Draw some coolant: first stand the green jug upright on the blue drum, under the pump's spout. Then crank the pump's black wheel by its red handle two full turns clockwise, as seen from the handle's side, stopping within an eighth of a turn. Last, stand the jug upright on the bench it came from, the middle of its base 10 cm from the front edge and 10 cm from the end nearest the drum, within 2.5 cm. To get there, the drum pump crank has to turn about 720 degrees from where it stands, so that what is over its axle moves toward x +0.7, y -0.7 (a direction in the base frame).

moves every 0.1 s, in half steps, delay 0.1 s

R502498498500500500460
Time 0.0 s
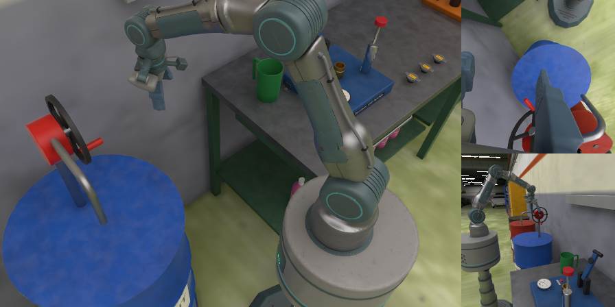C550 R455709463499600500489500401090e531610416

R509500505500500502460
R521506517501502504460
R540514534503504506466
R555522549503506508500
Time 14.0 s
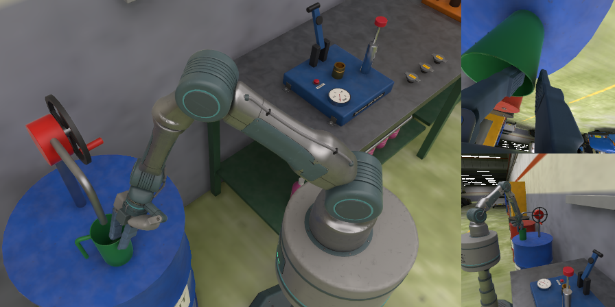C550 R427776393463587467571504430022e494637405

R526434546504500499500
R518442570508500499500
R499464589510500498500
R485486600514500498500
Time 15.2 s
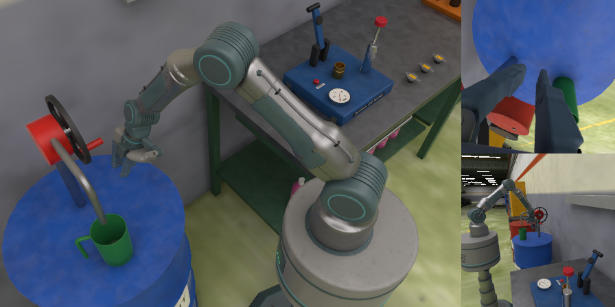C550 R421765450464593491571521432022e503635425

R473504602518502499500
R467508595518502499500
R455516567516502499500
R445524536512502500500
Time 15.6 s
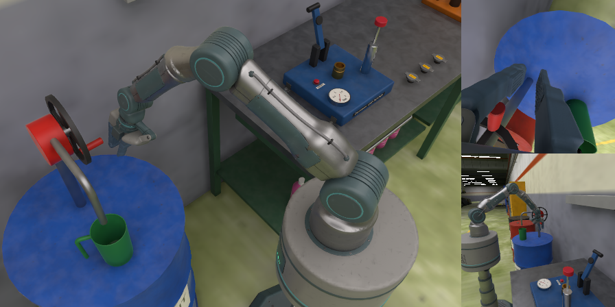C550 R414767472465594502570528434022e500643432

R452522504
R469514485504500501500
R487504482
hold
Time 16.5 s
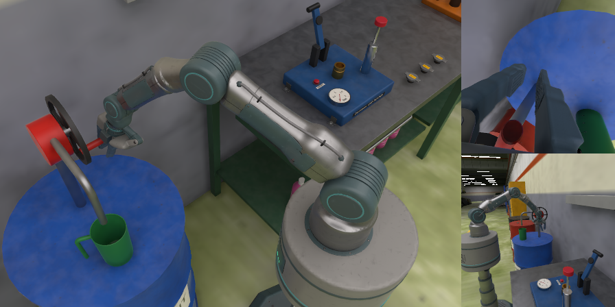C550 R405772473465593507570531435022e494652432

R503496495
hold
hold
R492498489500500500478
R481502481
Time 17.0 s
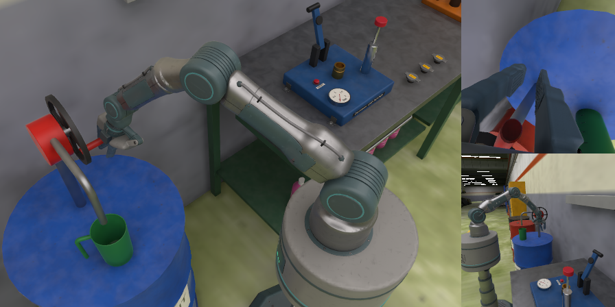C550 R405772472465593507570531435022e494652432

R471504472
R466506469
R474502468
R488502467
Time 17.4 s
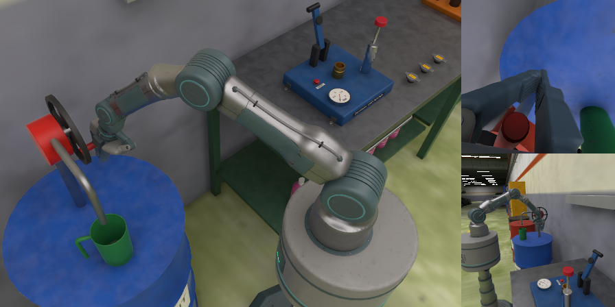C550 R399773468465594507570530435000e491656430

R512496463496500499500
R533490454493500497500
R550474439493500495500
R563456426493500493500
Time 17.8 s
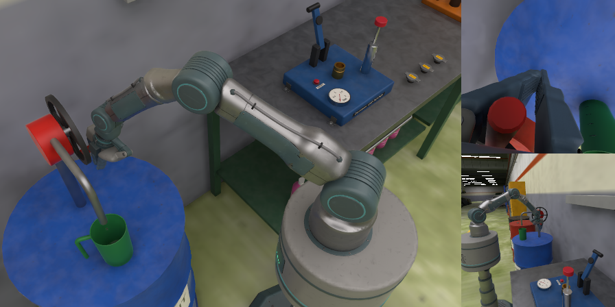C550 R400774460467594504570527434000e491653427

R561436427493500495500
R552424438495500495500
R539412455
R527404469498500498500
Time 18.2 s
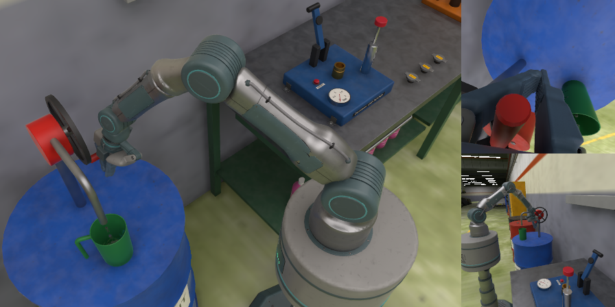C550 R411763446471596500571522433000e498638420

R514396485500498500500
R502392498502498502500
R488394514505500503500
R475398531507500505500
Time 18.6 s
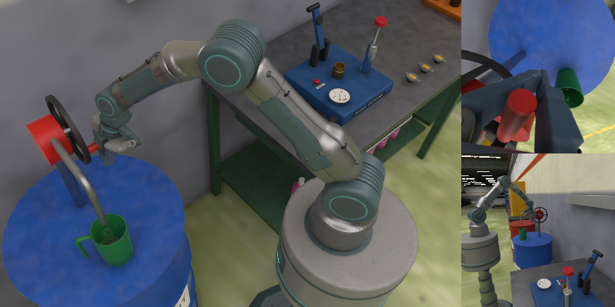C550 R414742443471596499571521433000e507626415

R460408549510500509500
R443422569512500510500
R433446580512500510500
R424472588510500509500
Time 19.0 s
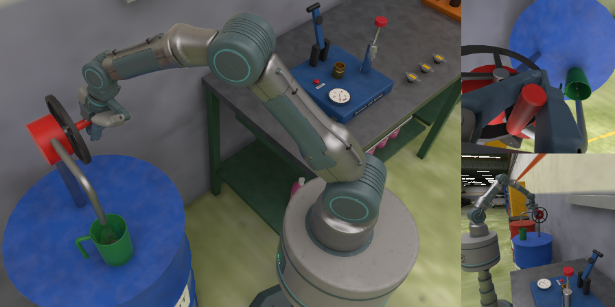C550 R407723452466594505570529435000e509624416

R424500592510500509500
R428518589512500510500
R435532582512498510500
R439544573510498510500
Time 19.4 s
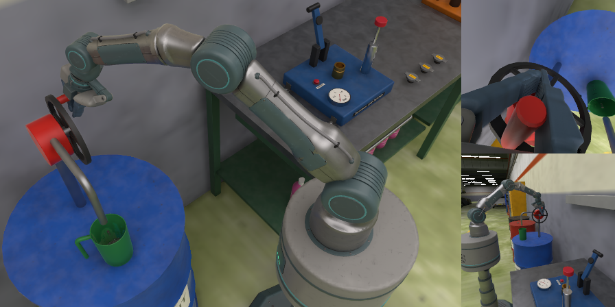C550 R391721471461591512568538437000e500637424

R448560564508500509500
R456572552505500507500
R468584538
R481594521502500502500
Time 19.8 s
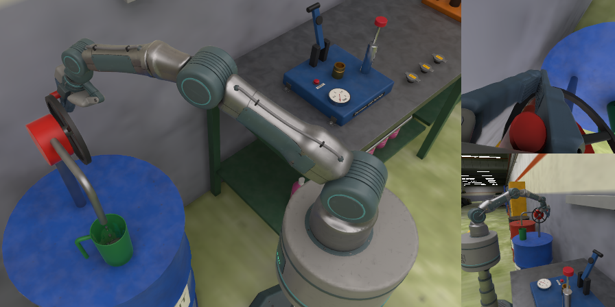C550 R380731484456588517566544439000e491657431

R496600503500500500500
R511600484498500498500
R527596467495500497500
R539588453493500495500
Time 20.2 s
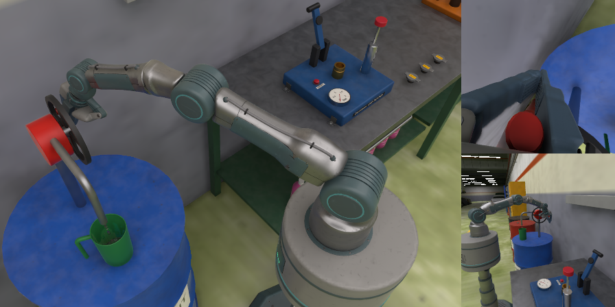C550 R377754488457588517566544439000e487670434

R550576439493500493500
R559564429491500493500
R565546420490500491500
R573528415488500490500
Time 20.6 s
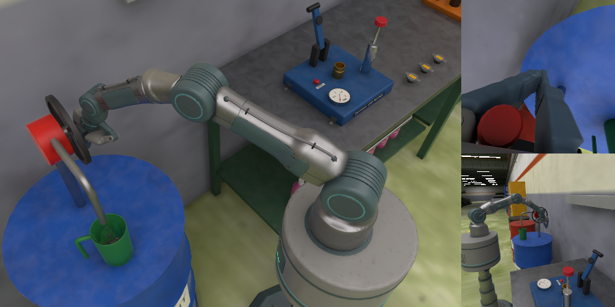C550 R385769479460591513568539438000e488666432

R574502410488500492500
R574480410490500491500
R571458417493500493500
R564444424493498493500
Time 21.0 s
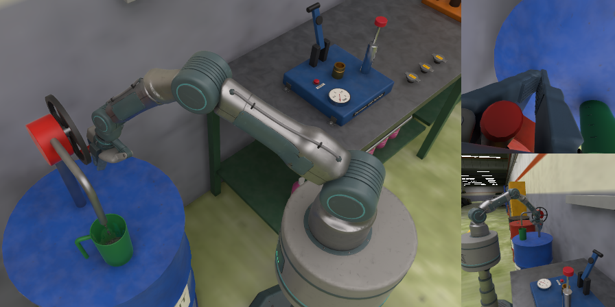C550 R401774459467594504570527434000e491653426

R554428436493498493500
R544416446493500495500
R534406460
R522400474
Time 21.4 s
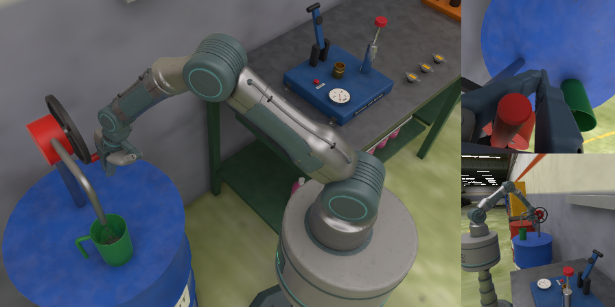C550 R412761446471596499571521433000e499636419

R509394490502498500500
R497394505504498501500
R482396523507500505500
R468400538510500509500
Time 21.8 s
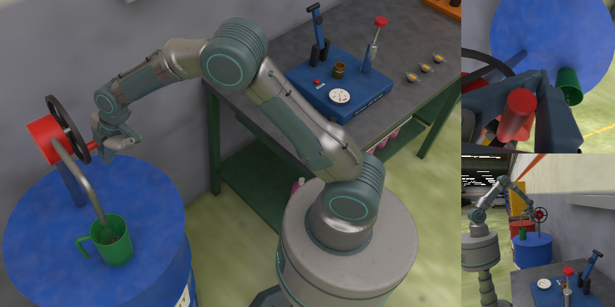C550 R414740443471596499572521433000e507625415

R451414557510500509500
R437430574510500509500
R429456585512500510500
R424486592512500510500
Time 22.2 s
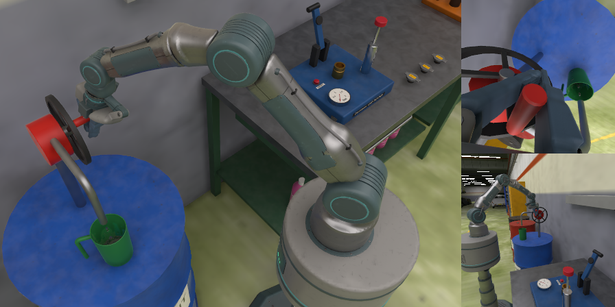C550 R405722454466594505570529435000e508625416

R424508592510500510500
R430522587510500510500
R438538578510500509500
R445552568510500509500
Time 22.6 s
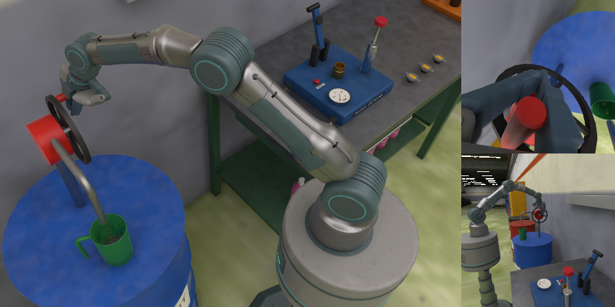C550 R391721470461591512568538437000e499639425

R451566559507500507500
R459576547505500505500
R473586531
R488596514
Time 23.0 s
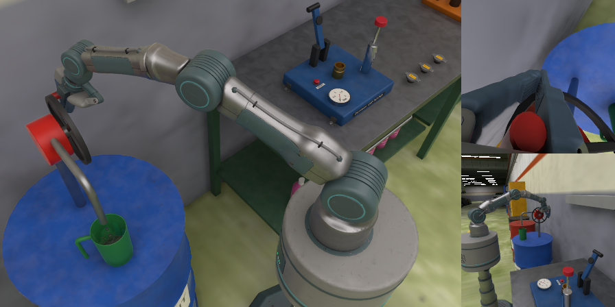C550 R379735486456588518566545439000e490659432

R503600495
R517600479498498498500
R532592460495500497500
R544584448493500495500
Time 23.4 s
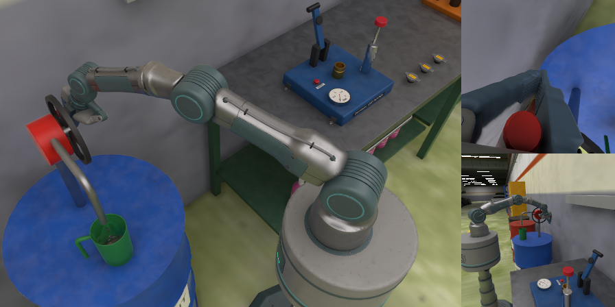C550 R378756487457589517566544439000e487670434

R556570434491500493500
R563554426490500491500
R560534425490500491500
R555512432491500493500
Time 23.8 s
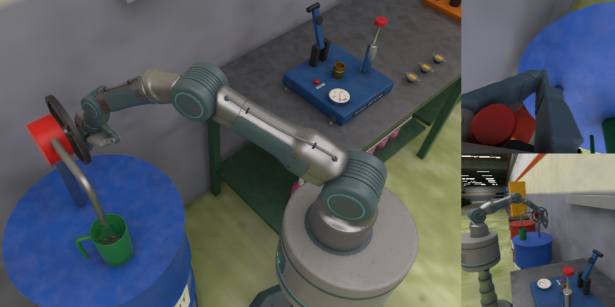C550 R388772475461592511568537437000e488665431

R544496446493500495500
R532490462
R517490479
R507492493500498500500
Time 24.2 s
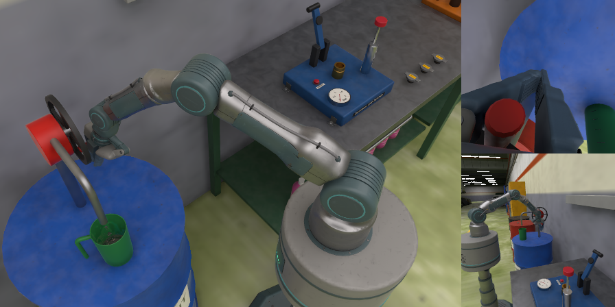C550 R396774465465594506569530435000e489657428

hold
hold
hold
R502496498
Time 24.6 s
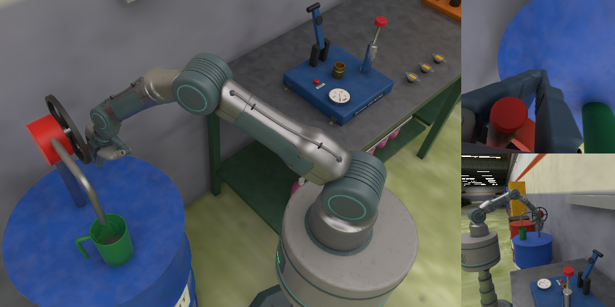C550 R397774464465594506570530435000e490656428

hold
hold
hold
hold
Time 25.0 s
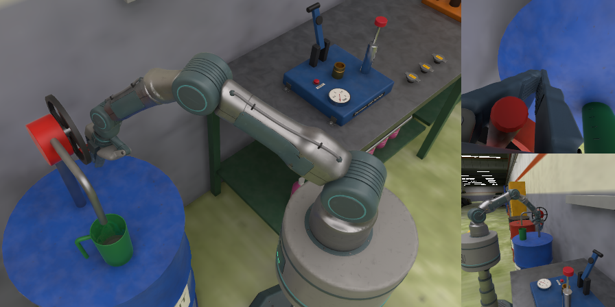C550 R397774464465594506570530435000e490656428

R502496498
hold
hold
R516496511500500500524
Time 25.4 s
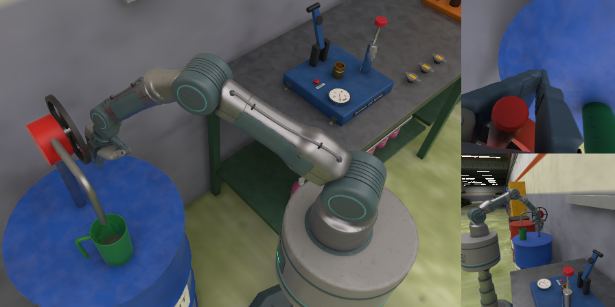C550 R397774464465594506570530435000e490656428

R533492525
R553482540
R566472542
R570464508494500501500
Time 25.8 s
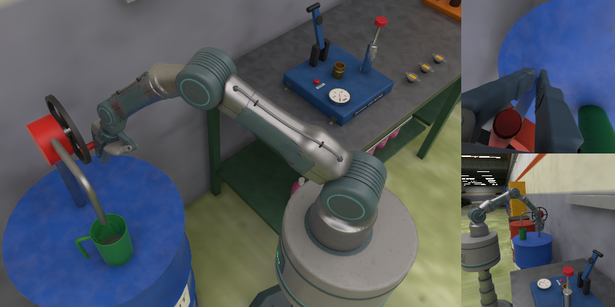C550 R403772469465594506570530435016e493653431

R567460462488500502500
R555466420486500500500
R543474395484498499500
R537480386482498499500
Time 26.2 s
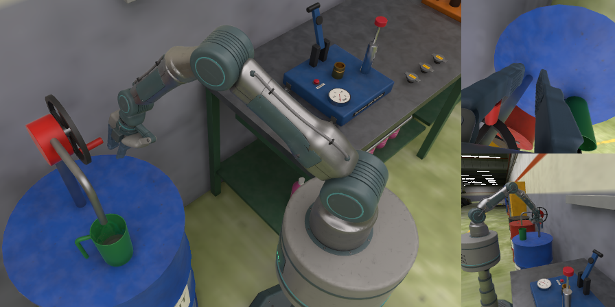C550 R416765464464593500569527433024e501640430

R535482386482498501500
R535482386482498501500
R535480384482498501500
R537480384480498501500
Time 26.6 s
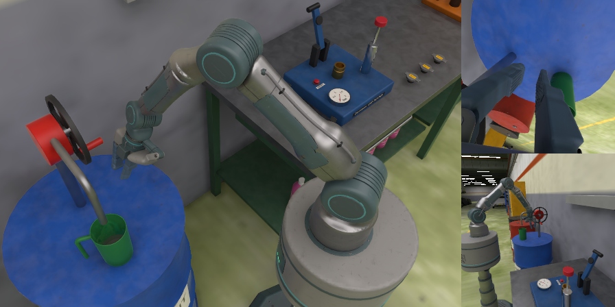C550 R423762444463593490570520431024e505630421

R537482384480496501500
R535484386480496501500
R531488387482498501500
R524500392484498501500
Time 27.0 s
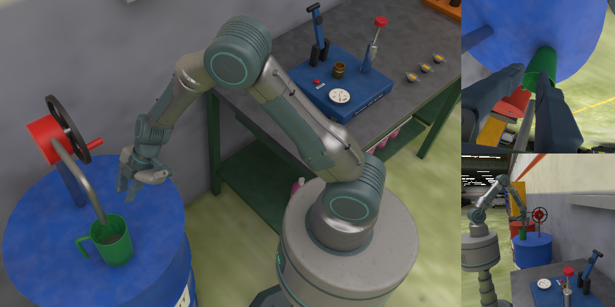C550 R431758417462589476571511430024e508624413

R514512404486498500500
R503522435490498500500
R494524466
R496516489
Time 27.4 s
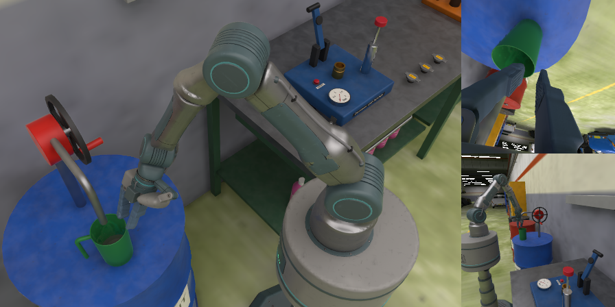C550 R434761398463587468571505430024e507624407

hold
hold
R502496500
R500500498
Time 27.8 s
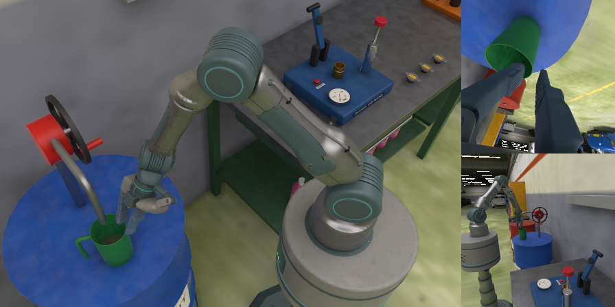C550 R433763397463587467572504430024e505625407

R495514493
R488528488
R481544481
R476554478
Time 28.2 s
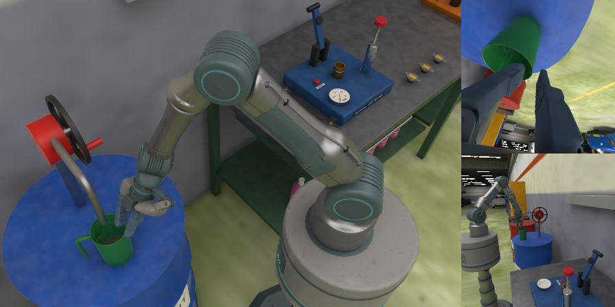C550 R432766396463587467572504430024e502628406

R477552482
R480542487
R485530492
R487520496
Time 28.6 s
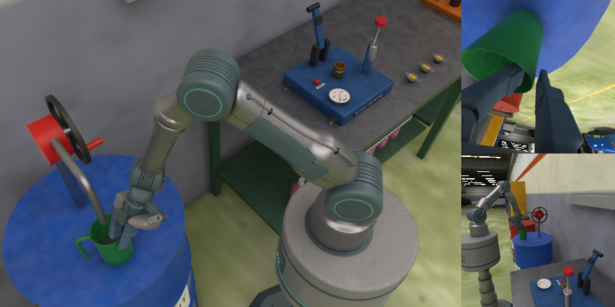C550 R426777392463587466572504431024e494637405

R493510497
hold
hold
hold
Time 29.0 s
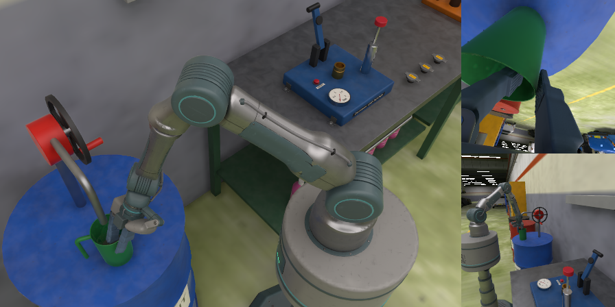C550 R424780391463587467572504430024e492640405

hold
hold
R502498502
hold
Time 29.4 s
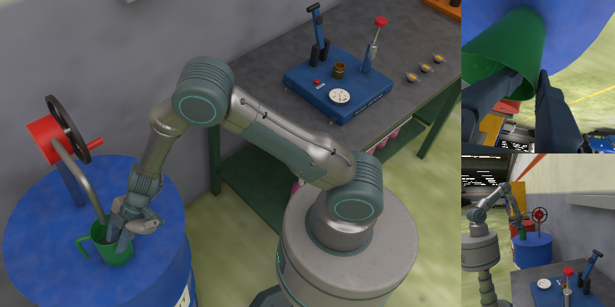C550 R424780391463587467572504430024e492640405

R502498502
hold
hold
R502498500500500500476
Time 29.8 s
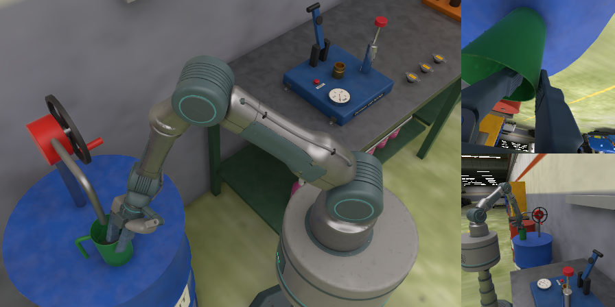C550 R424780392463587467572504430024e492640405

hold
hold
hold
hold
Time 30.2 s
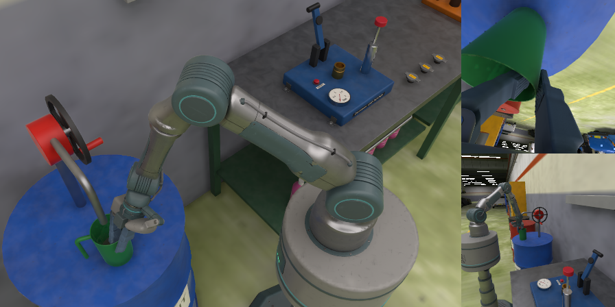C550 R424780392463587467572504430012e492640405

hold
hold
hold
hold
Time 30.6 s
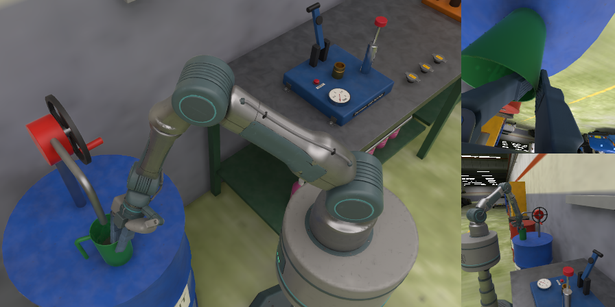C550 R424780392463587467572504430005e492640405

hold
R503498495
hold
hold
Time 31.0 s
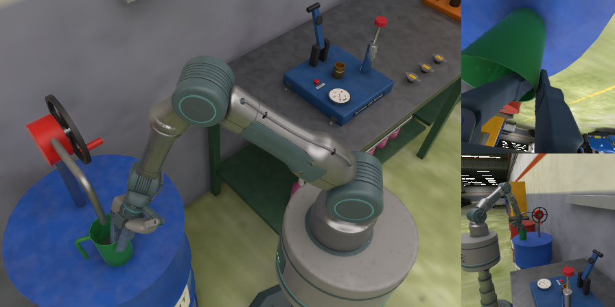C550 R424780392463587467572504430005e492640405

hold
R507484503
R516472509
R533470529
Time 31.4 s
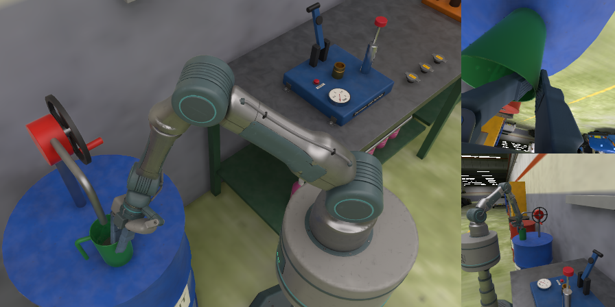C550 R424780392463587466572504430005e492639405

R554478545
R569486561
R579492570500502500500
R582494575500504500500
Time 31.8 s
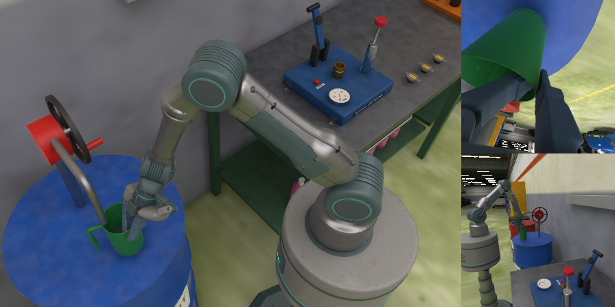C550 R432776399463587466572504430005e498634411

R582490577500504500500
R580490578500504500500
R580490578502506500500
R578490578502506500500
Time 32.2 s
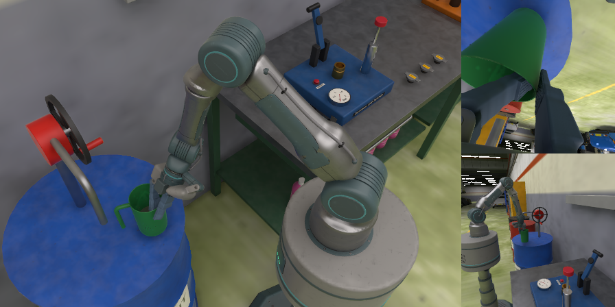C550 R451774417462586467570503428005e506630423

R578488578502506500500
R578490578502506500500
R580490578502506500500
R582490575500506500500
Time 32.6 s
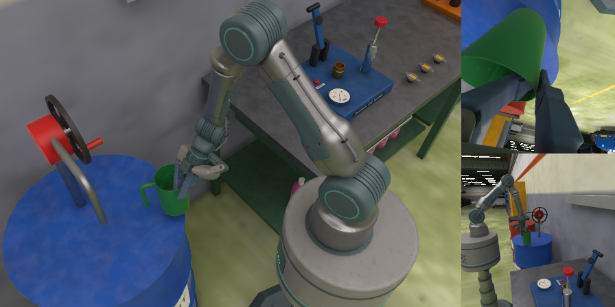C550 R466773432460586469567503425005e517627435

R585492573500506500500
R587494568502506500500
R590494564502506500500
R592494561502506500500
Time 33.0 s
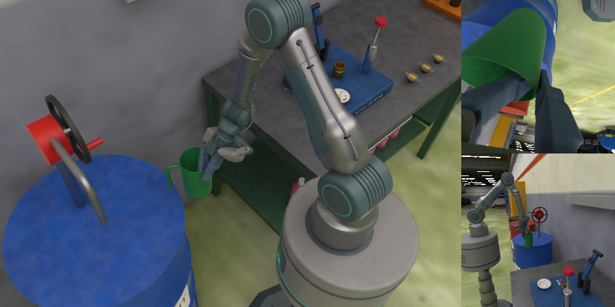C550 R485772450459586470563503422005e530626446

R595496559502506500500
R599498554502506500500
R600498552502506500500
R600498550502506500500
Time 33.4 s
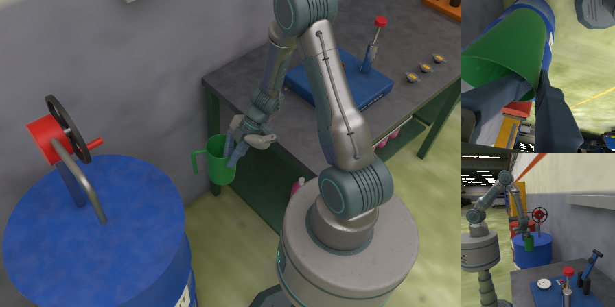C550 R505771463457586472559503419005e545625454

R599500548502506500500
R601502546502506500500
R603502545502506500500
R605500543502506500500
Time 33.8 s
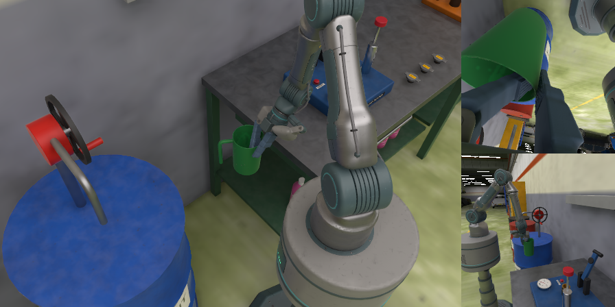C550 R526772473456586474555504417005e561626460

R606502541502506500500
R606502539502506500500
R606504539502504498500
R606504537502504498500
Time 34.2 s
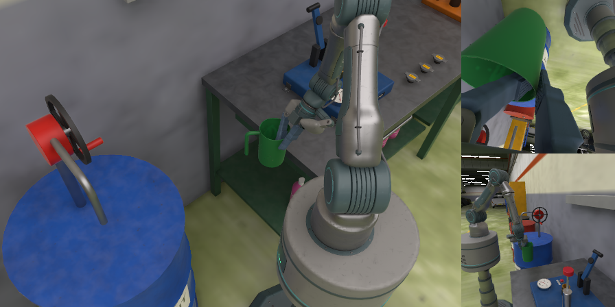C550 R549773482455586477551504414005e577628464

R608504536502506500500
R607504534500506500500
R607504534500506500500
R599506532502504498500
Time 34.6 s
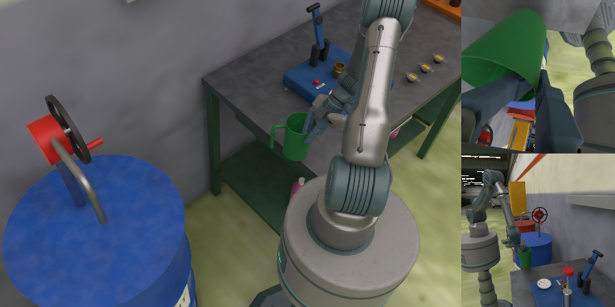C550 R571774489454586478548503412005e592632465

R588504528504504497500
R566502519502504500500
R545500513
R521498506
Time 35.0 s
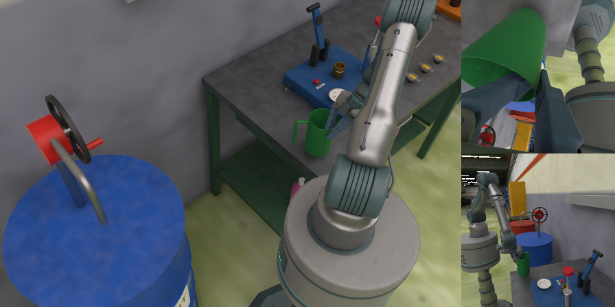C550 R590775495453586480545504411005e604636465

hold
hold
hold
hold
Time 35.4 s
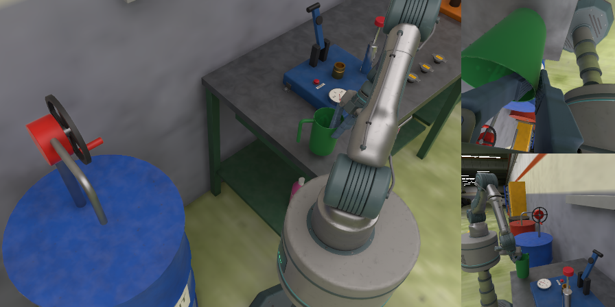C550 R593776496454586480545503411005e605637465

hold
R498496498
R496496499
hold
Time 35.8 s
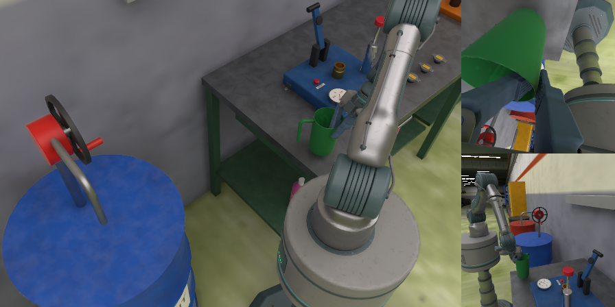C550 R592776496454586480545503411005e605637465

hold
hold
R500508500
R500520500
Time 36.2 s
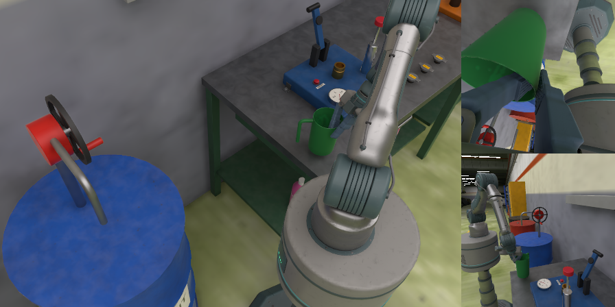C550 R592776496454586480545503411005e605637465

R502524502
R502520502
R502510500
R500504498502500500500
